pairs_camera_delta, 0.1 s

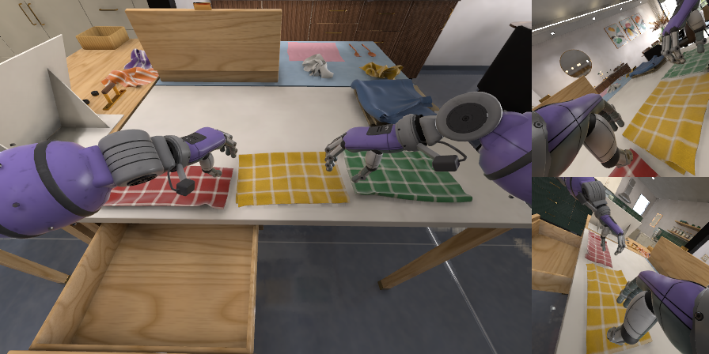R 180 -13 475, -13 61 79, -85 -47 23, 46, tips 15 17 125, 21 77 126, 4 78 126, -13 78 122. L -102 -36 508, 18 38 91, -49 84 -25, 43, tips 14 -18 124, 21 -76 125, 4 -76 125, -13 -76 121. Base. Head 0 50. Camera 1252, 0 -64 -77

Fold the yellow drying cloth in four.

R: position x=-9 y=-1 z=+0 rotation rx=-0.2 ry=-2.4 rz=-5.2 grip=+1 thumb thumb_x=+0 thumb_y=+0 thumb_z=+0 index index_x=+0 index_y=+0 index_z=+0 ring ring_x=+0 ring_y=+0 ring_z=+0 | L: position x=+26 y=-8 z=+7 rotation rx=-3.3 ry=+3.5 rz=+7.3 grip=+4 thumb thumb_x=+1 thumb_y=+2 thumb_z=+0 index index_x=+0 index_y=-2 index_z=+0 middle middle_x=+0 middle_y=-2 middle_z=+0 ring ring_x=+0 ring_y=-2 ring_z=+0 | head pan=+0.1 tilt=-0.2
